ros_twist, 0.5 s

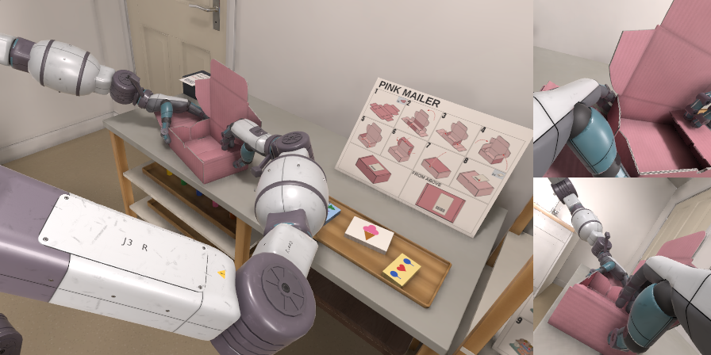R 765 -67 72, 9 59 -81, 15 79 59, 38, tips 21 19 154, 30 77 154, 6 79 155. L 785 135 36, -12 -81 -57, -99 15 -1, 119, tips 21 23 145, 30 -143 145, 6 -140 150. Base. Camera 135 -665 641, 64 47 -60, 64 -76 9

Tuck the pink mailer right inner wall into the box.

right_twist: {linear: {x: 0.004, y: 0.009, z: -0.015}, angular: {x: -0.52, y: 0.10, z: -0.07}}
right_gripper: {position: 0.035}
right_thumb: {thumb_x: 0.000, thumb_y: 0.000, thumb_z: 0.000}
right_index: {index_x: 0.000, index_y: 0.000, index_z: 0.000}
right_middle: {middle_x: 0.000, middle_y: 0.000, middle_z: 0.000}
left_twist: {linear: {x: 0.000, y: 0.000, z: 0.000}, angular: {x: 0.00, y: 0.00, z: 0.00}}
left_gripper: {position: 0.119}
left_thumb: {thumb_x: 0.000, thumb_y: 0.010, thumb_z: -0.004}
left_index: {index_x: 0.000, index_y: -0.005, index_z: 0.000}
left_middle: {middle_x: -0.002, middle_y: -0.006, middle_z: -0.003}
cmd_vel: {linear: {x: 0.000, y: 0.000}, angular: {z: 0.000}}
